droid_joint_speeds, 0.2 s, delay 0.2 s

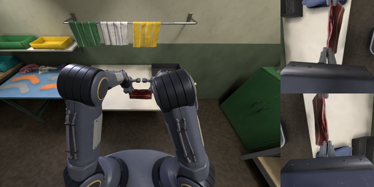R joints -51 50 -58 95 53 38 -121, 574 -78 1050, 42 22 -88, 91 -1 42, 4. L joints -43 43 -40 94 30 30 -105, 576 61 1051, 42 -23 -88, -90 1 -43, 4. Torso joints 593. Base. Head 0 49. Camera 49 0 1604, 66 0 -75, 0 -100 0

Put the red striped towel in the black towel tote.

[0.00, 0.01, 0.00, -0.01, 0.00, 0.00, 0.00, 0.96, 0.01, 0.00, 0.00, -0.01, 0.00, 0.00, 0.00, 0.96, 0.000, 0.209, -0.034, -0.09, 0.00, 0.00]
